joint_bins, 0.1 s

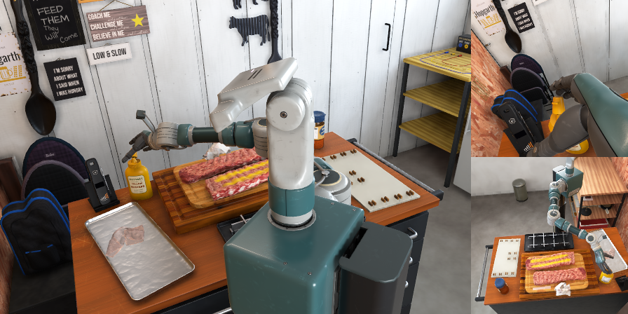R joints 88 43 -92 64 -138 36 -57, 828 -281 206, 68 47 -57, 57 -82 0, 96, tips 15 -12 123, 21 106 124, 4 107 125, -13 107 122, -28 102 104. Torso joints 777. Base. Camera -207 476 826, 53 -70 -48, -82 -57 -8

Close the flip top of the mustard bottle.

129 127 128 129 128 131 129 255 128 128 128 128 128 128 128 128 128 128 128 128 128 128 128 128 128 128 128
